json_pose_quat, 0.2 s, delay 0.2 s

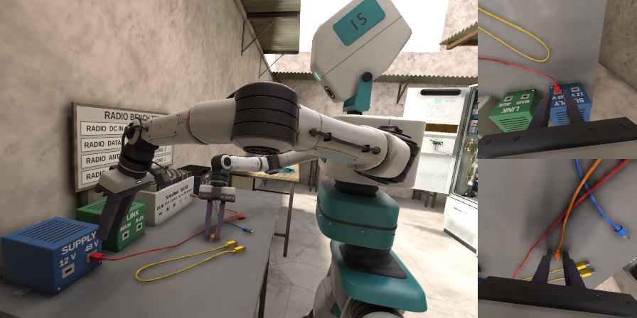R 472 43 17, -7 42 -91, -99 -16 0, 27. L 641 320 122, 38 -1 -92, 1 100 -1, 31. Base. Camera 230 774 397, 22 -96 -14, -97 -24 8
{"right": {"position": [0.472, 0.043, 0.017], "rotation": [0.139, -0.744, 0.632, 0.167], "gripper": 0.027}, "left": {"position": [0.641, 0.320, 0.122], "rotation": [0.194, 0.004, 0.981, -0.006], "gripper": 0.031}, "base": [0.000, 0.000, 0.000]}

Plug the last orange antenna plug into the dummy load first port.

{"right": {"rotation": [0.139, -0.745, 0.631, 0.163], "gripper": 0.000}}
